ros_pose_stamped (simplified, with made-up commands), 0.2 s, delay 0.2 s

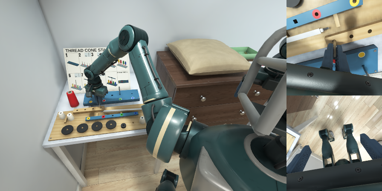R 352 -21 1063, 0 0 -100, 0 -100 0, 110. L 181 663 832, 0 0 -100, -18 98 0, 7. Base. Camera -216 168 1417, 66 35 -66, 50 -87 4
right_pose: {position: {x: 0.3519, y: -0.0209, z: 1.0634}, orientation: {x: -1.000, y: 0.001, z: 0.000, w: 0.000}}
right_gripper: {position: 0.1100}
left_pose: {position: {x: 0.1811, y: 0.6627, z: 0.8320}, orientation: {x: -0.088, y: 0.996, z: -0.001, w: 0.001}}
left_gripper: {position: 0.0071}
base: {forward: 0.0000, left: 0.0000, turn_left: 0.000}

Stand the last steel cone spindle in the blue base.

left_pose: {position: {x: 0.2007, y: 0.6552, z: 0.8726}, orientation: {x: -0.102, y: 0.995, z: 0.000, w: 0.002}}
left_gripper: {position: 0.0000}
base: {forward: -0.0001, left: 0.0000, turn_left: 0.000}
